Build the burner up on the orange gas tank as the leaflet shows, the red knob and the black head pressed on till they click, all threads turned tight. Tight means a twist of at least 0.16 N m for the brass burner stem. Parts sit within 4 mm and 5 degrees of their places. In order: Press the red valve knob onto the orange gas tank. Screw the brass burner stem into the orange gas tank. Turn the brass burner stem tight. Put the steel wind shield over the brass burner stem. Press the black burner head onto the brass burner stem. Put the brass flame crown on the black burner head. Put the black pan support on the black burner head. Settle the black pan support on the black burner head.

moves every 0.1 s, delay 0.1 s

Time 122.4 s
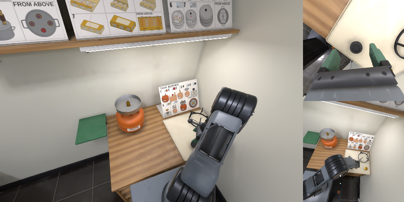C541 R578685356472595512534499594080e563567314

R516531497500498501500
R503524500
R498513501500500500500
R499504501
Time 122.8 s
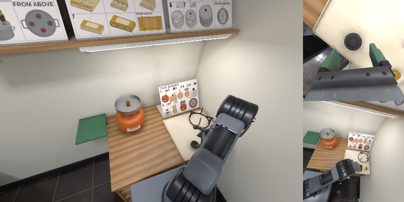C541 R586698354468594511532500595080e573578318

hold
R500500500
hold
hold
hold
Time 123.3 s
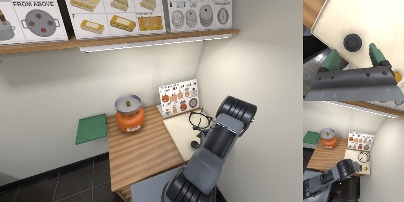C541 R586699354468594511532500595080e573578318

R497507500
R493515501
R491521502
R492523502
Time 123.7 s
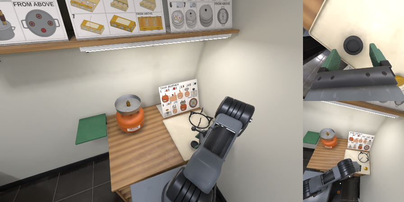C541 R584703355468594511532500595080e573580320

R493520501
R494516501
R497508501
hold
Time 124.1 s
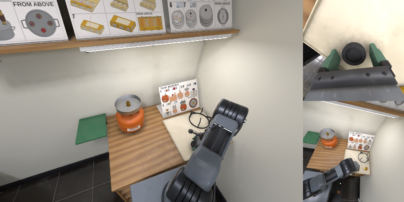C541 R581711355468594511532500595080e574586323

R500500500
R500500500500500500466
hold
hold
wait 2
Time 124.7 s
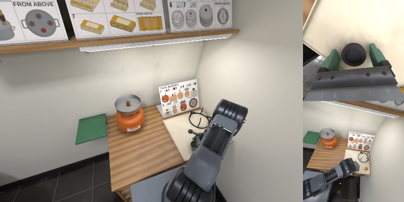C541 R581712355468594511532500595080e574587324

hold
hold
hold
hold
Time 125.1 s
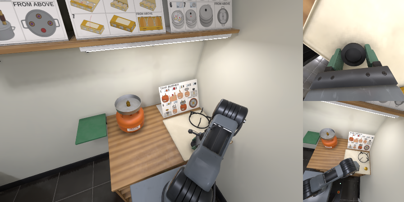C541 R581712355468594511532500595058e574587324

hold
R498489500
R495477502500502500500
R486466507500503500500
R476462511500504500500
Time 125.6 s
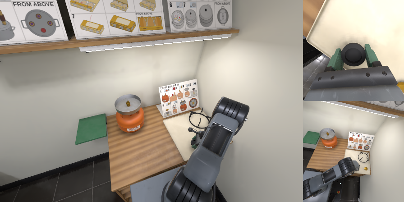C541 R580705356469594511534500594058e572583322

R467462514500505500500
R463464516500505501500
R461467517500505501500
R461469518500505501500
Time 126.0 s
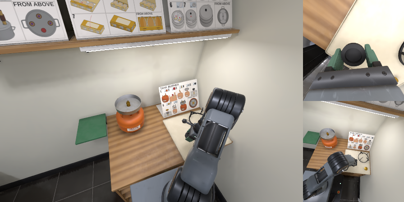C541 R566689362470594514541500591058e560570320

R459470518500505501500
R459470518500505501500
R458471518500505500500
R458472519500505500500
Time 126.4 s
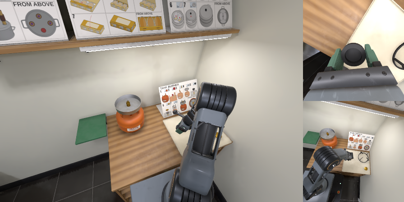C541 R548677370471594516548500588058e547562316

R458473519500505501500
R457473519500506501500
R457474519500506501500
R457475519501505500500
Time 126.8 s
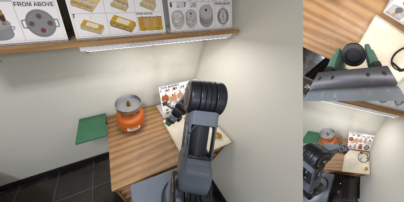C541 R530665379472594518555500583058e536557312

R457475519500505500500
R456475519500505501500
R457476519500505501500
R457477519500505501500
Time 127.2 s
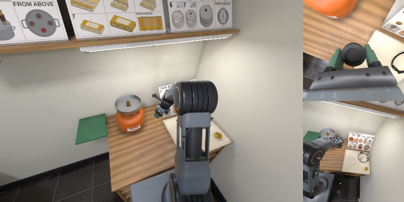C541 R511655387474594520561500579058e528555310

R455477519500505501500
R455477519500505500500
R456478520501506500500
R456479520501506501500
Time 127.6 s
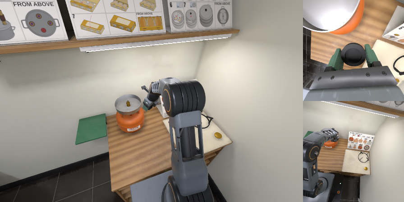C541 R492645396476595522567500574058e521557312

R455479520500505501500
R455480520500505500500
R454482520500505500500
R455485519500505501500
